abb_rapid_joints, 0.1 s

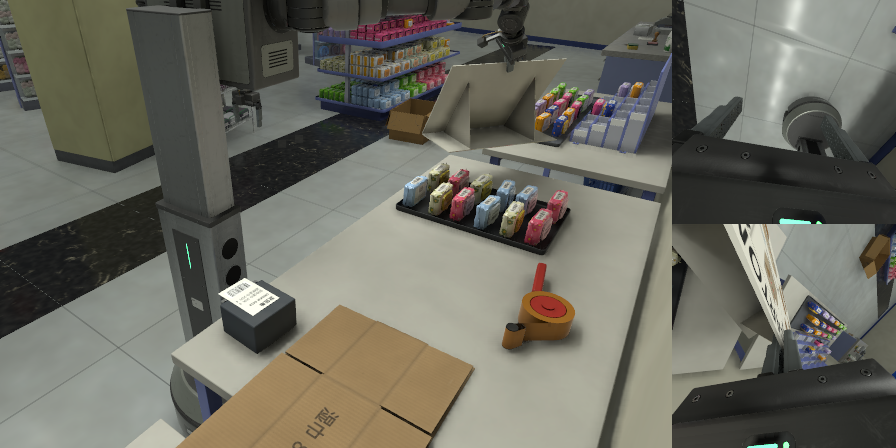R joints 94 53 -95 54 -52 6 -40, 729 -558 1192, 61 8 -79, 55 67 50, 3. L joints 61 46 -83 81 -73 -17 122, 505 383 910, 0 0 -100, 0 -100 0, 110. Torso joints 916. Base. Camera -868 -943 1494, 73 48 -49, 55 -84 0
T_ROB_R: MoveAbsJ [93.7,53.4,-94.6,54.1,-51.8,6.5,-39.8], vmax, fine, tool0;
T_ROB_R: g_MoveTo 2.8;
T_ROB_L: MoveAbsJ [61.3,45.9,-82.9,81.3,-72.8,-17.1,121.6], vmax, fine, tool0;
T_ROB_L: g_MoveTo 110.0;
Set_torso [916.2];
Set_base [0.0,0.0,0.0];

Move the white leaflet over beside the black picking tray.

T_ROB_R: MoveAbsJ [89.9,50.3,-92.6,53.9,-50.3,-5.9,-26.1], vmax, fine, tool0;
T_ROB_R: g_MoveTo 0.4;
T_ROB_L: MoveAbsJ [61.2,45.9,-82.9,81.2,-72.7,-17.1,121.4], vmax, fine, tool0;
